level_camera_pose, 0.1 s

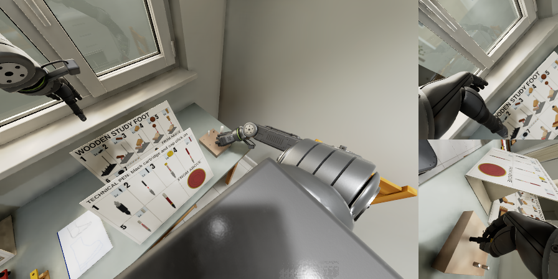R 65 637 422, -25 83 51, -90 0 -44, 8, tips 13 29 104, 18 50 105, 4 49 105, -9 33 95, -17 34 84. L -362 269 296, 0 100 0, 59 0 -81, 81, tips 13 10 103, 18 -89 104, 3 -90 105, -11 -90 102, -24 -88 86. Base. Head -36 55. Camera 711, 0 82 57, 100 0 0
R516659355475583551410500456008t500500500i500500500m500500500r500500500l500500500 L409567324500600500559500419081t500500500i500500500m500500500r500500500l500500500 B500500500 E500500

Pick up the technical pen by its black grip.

R516651355475583551410500456000t500510497i500494498m500496498r501498498l502498497
